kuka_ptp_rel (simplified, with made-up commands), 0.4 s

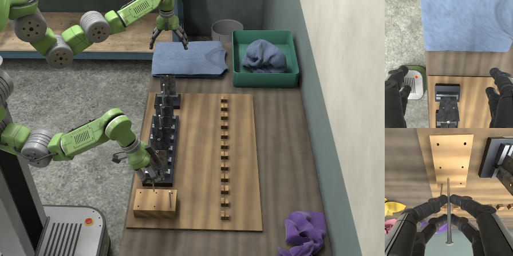R joints 8 -17 75 68 47 -125 -53, 568 -252 185, 43 0 -90, 0 100 0, 1, tips 18 -8 147, 18 9 147, -18 5 147, -18 -7 146. L joints 29 27 72 11 124 138 -83, 549 478 218, 0 7 -100, 100 0 0, 126, tips 19 74 146, 18 -74 147, -18 -74 146, -18 74 147. Torso joints 740. Base. Camera 751 -1300 1369, -4 73 -68, 100 5 -2

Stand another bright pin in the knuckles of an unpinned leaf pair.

R: PTP_REL {A1 -11.42, A2 1.62, A3 9.09, A4 -5.72, A5 0.34, A6 -8.15, A7 14.59}
R: GRIP(0.0)
L: PTP_REL {A1 -0.03, A2 -0.04, A3 0.06, A4 0.00, A5 -0.04, A6 0.03, A7 0.01}
